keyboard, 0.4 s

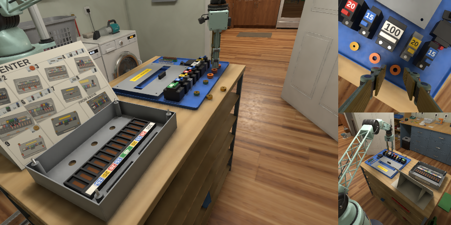R 206 363 999, -1 100 0, 9 0 100, 48. Base. Camera 1312, -5 55 83, 100 9 0

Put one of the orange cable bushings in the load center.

> f7
